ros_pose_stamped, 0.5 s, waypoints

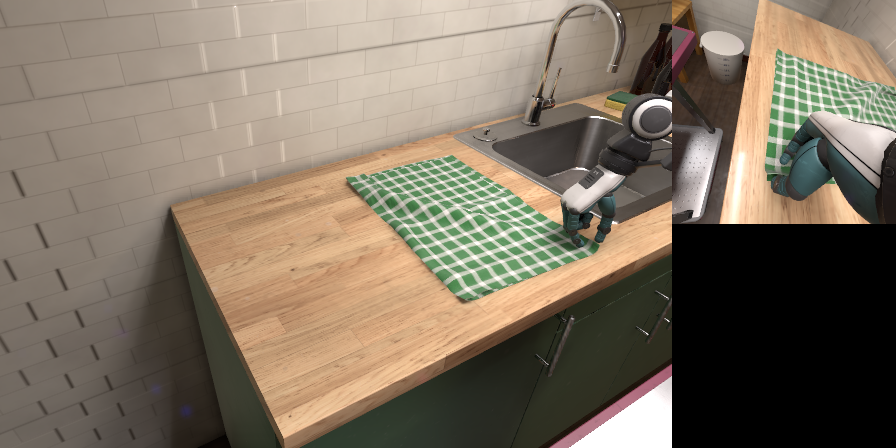R 598 -116 24, -23 -19 -95, 42 86 -28, 10, tips 15 29 124, 15 64 125, 7 44 74, -10 40 66. Camera 214 649 555, 72 -40 -57, -49 -87 0
pose: {position: {x: 0.5977, y: -0.1158, z: 0.0237}, orientation: {x: -0.231, y: -0.961, z: 0.122, w: 0.090}}
gripper: {position: 0.0096}
thumb: {thumb_x: 0.0152, thumb_y: 0.0294, thumb_z: 0.1243}
index: {index_x: 0.0153, index_y: 0.0645, index_z: 0.1253}
middle: {middle_x: 0.0065, middle_y: 0.0436, middle_z: 0.0737}
ring: {ring_x: -0.0099, ring_y: 0.0400, ring_z: 0.0661}

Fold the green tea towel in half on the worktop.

pose: {position: {x: 0.5852, y: -0.1340, z: 0.0237}, orientation: {x: -0.233, y: -0.961, z: 0.122, w: 0.089}}
index: {index_x: 0.0154, index_y: 0.0646, index_z: 0.1253}
middle: {middle_x: 0.0065, middle_y: 0.0438, middle_z: 0.0738}
ring: {ring_x: -0.0099, ring_y: 0.0400, ring_z: 0.0662}
